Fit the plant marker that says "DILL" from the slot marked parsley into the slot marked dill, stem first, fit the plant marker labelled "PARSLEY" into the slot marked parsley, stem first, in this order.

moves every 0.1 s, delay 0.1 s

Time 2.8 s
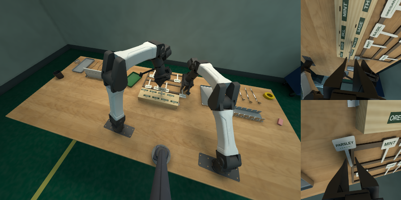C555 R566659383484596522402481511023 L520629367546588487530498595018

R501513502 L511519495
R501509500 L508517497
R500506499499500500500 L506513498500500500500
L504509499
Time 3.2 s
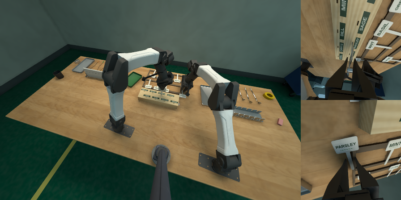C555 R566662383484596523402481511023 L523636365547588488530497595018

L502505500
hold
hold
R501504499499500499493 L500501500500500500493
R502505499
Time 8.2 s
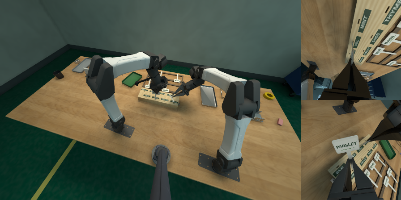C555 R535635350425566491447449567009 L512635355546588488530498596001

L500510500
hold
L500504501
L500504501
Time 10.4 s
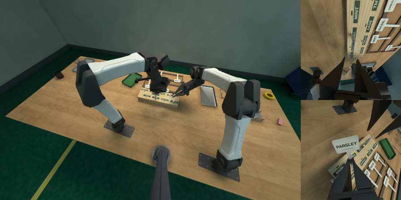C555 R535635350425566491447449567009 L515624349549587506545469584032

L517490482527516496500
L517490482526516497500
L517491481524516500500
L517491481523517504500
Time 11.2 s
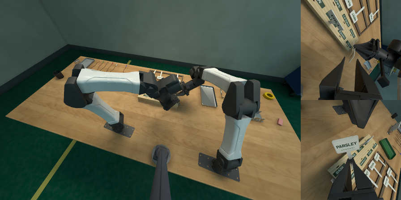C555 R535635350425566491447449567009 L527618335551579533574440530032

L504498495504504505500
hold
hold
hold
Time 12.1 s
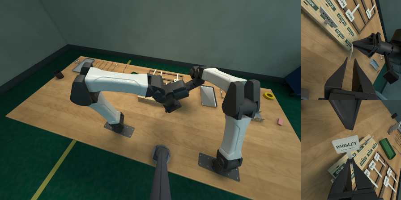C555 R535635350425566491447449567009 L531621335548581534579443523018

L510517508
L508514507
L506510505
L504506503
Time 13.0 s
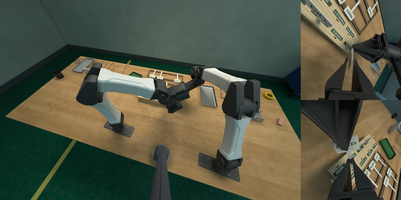C555 R535635350425566491447449567009 L535628339548580535579443523012

L500501499500501500496
hold
L500501500500500500497
hold
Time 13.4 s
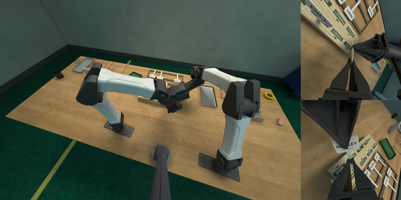C555 R535635350425566491447449567009 L535628338548580535579443523001

hold
hold
R499498500500500500517
hold
hold
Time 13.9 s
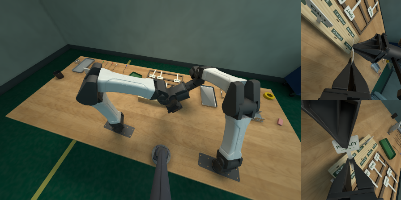C555 R535635350425566491447449567026 L535628338548580535579443523001

hold
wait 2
R502497500
R506494500 L501500500
R512489500 L500499502499499500500
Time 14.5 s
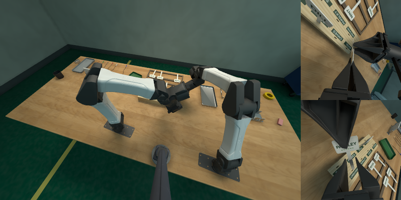C555 R536634350425566491447449567026 L535628338548580535579443523001

R520484500 L498497505496497500500
R525483498 L495494510490493500500
R526486496 L491491517484488499500
R523491495 L488488522479483499500
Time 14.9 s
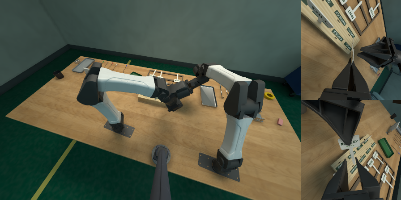C555 R543629350425566491447449568026 L534626341547583531577445532001

R518494496 L486486525476481498500
R512496498 L485487527475480498500
R506498499 L485491526475480499500
L485496526475481499500
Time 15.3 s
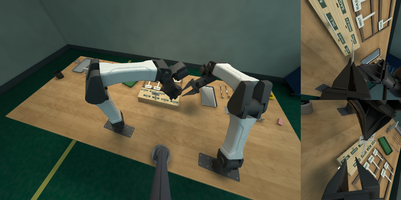C555 R549627349425565491447449568026 L529621352543589514562460567001

L484500526475481498500
L484503526475480498500
L485504525475480499500
L488504521479483499500
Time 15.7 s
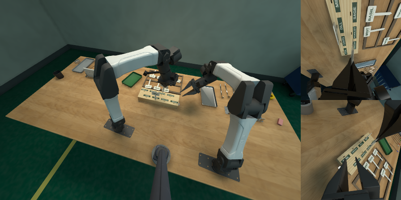C555 R549627349425565491447449568026 L524622361544590498544480588001

L491504515484488499500
L496505509490492499500
L501507504
L504508500
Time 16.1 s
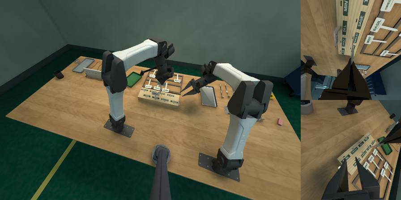C555 R549627349425565491447449568026 L521623366546588488531497595001

L504507499499500500500
L503505498
hold
hold
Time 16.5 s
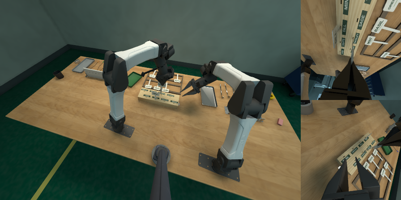C555 R549627349425565491447449568026 L522626366546588487530498595001

hold
L502502500
L502503500
L503503501
L503503500
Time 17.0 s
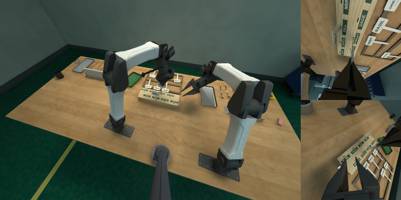C555 R549627349425565491447449568026 L523626366546588487530498595001

L502503500
L502504500
L502504500
L502503500
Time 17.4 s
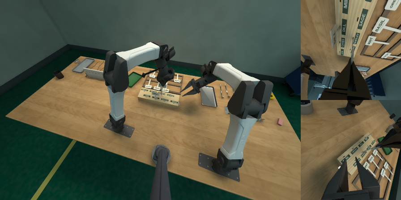C555 R549627349425565491447449568026 L523628366546588487530498595001

L502503500
L502504500
L501504500
hold
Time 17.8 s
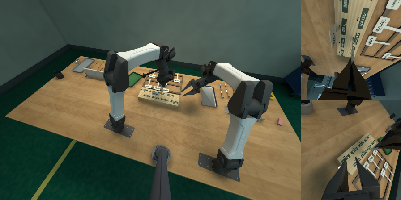C555 R549627349425565491447449568026 L524629365546588487530498595001

L500502501
hold
L501501500
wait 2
L500503500
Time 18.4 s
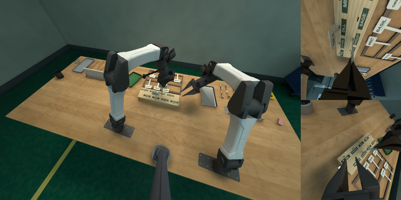C555 R549627349425565491447449568026 L524629366546588487530498595001

L499506500
L500510500501499500500
L500512499
L499514500
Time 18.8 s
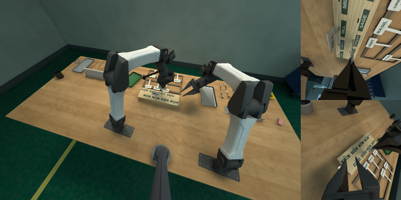C555 R549627349425565491447449568026 L524633365546588488530498595001

L500515500
L500514500
L500511501
hold
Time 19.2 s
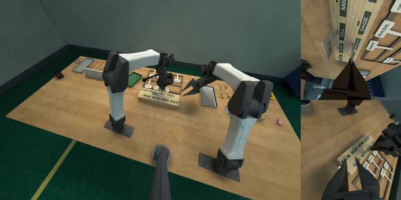C555 R549627349425565491447449568026 L523636365547588488530497595001

L501508500500500500500
hold
L501507501
L501507501499500501531
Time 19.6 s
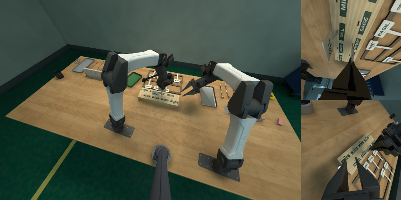C555 R549627349425565491447449568026 L523637365547588489529496596002

hold
hold
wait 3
L501500501
L499493502
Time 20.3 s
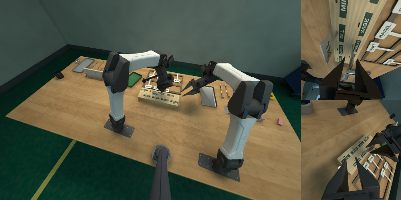C555 R549627349425565491447449568026 L523638365546588488529498596032

L497484502
L491473503
L484466505501500500500
L474466510
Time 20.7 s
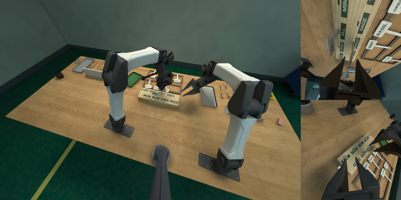C555 R549627349425565491447449568026 L520630367546588489529497596032

L466470512
L468478512
L476485509
L486492505
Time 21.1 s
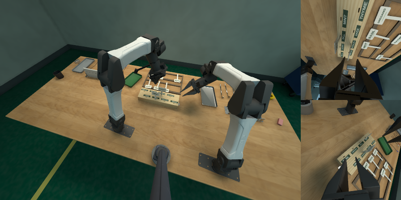C555 R549627349425565491447449568026 L509621371546588489529497596032

L494496502501500499500
hold
hold
hold
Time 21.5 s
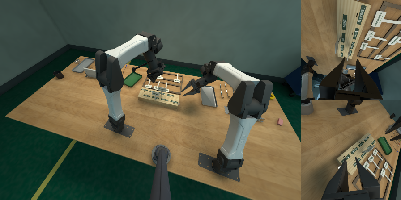C555 R549627349425565491447449568026 L508620371546588490529496596032

hold
hold
hold
hold
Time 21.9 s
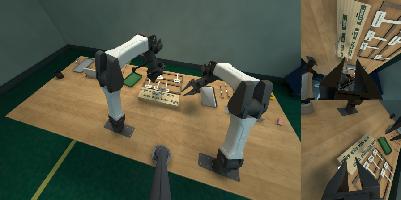C555 R549627349425565491447449568026 L508620371546588490529496596032

hold
hold
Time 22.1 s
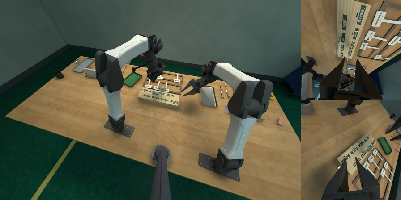C555 R549627349425565491447449568026 L508620371546588490529496596032

hold
hold
hold
hold
hold
hold
hold
hold
hold
hold
hold
hold
hold
hold
hold
hold
hold
hold
hold
hold
hold
hold
hold
hold
hold
hold
hold
hold
hold
hold
hold
hold
hold
hold
hold
hold
hold
hold
hold
hold
hold
hold
hold
hold
hold
hold
hold
hold
hold
R501500500
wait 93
done
